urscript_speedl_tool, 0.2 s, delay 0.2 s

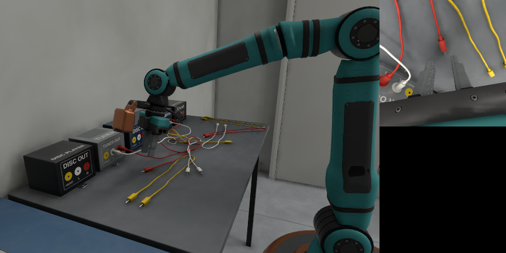R -135 325 778, -20 97 -16, 66 1 -75, 28. Camera 1198, 0 29 96, 100 -1 0

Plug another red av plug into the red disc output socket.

speedl(in_tool([0.000, 0.000, 0.000, 0.00, 0.00, 0.00]), a=5)
rq_move(190)
